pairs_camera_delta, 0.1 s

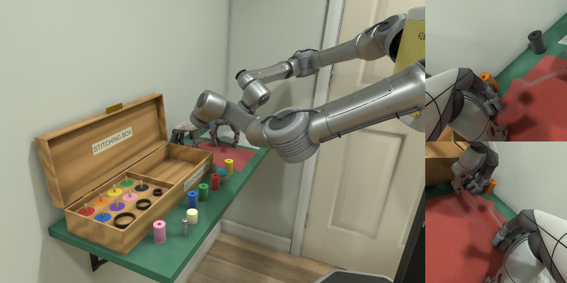R 48 8 1218, -3 92 39, -96 -13 25, 55, tips 13 15 134, 24 86 136, 6 86 135, -11 87 131. L -91 40 1134, -3 92 39, 83 24 -51, 25, tips 15 -30 134, 25 -72 135, 7 -72 135, -11 -73 131. Base. Camera 498, 3 -92 -39

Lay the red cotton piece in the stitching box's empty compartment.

R: position x=+0 y=+2 z=+1 rotation rx=-0.1 ry=+0.1 rz=-0.2 grip=-1 thumb thumb_x=+0 thumb_y=+0 thumb_z=+0 index index_x=+0 index_y=+1 index_z=+0 middle middle_x=+1 middle_y=-1 middle_z=+0 ring ring_x=+0 ring_y=+0 ring_z=+0 | L: position x=+2 y=-1 z=-2 rotation rx=-0.2 ry=-0.2 rz=-0.2 grip=+6 thumb thumb_x=+0 thumb_y=+3 thumb_z=+0 index index_x=+0 index_y=-6 index_z=+1 middle middle_x=+0 middle_y=-3 middle_z=+1 ring ring_x=+0 ring_y=-2 ring_z=+0
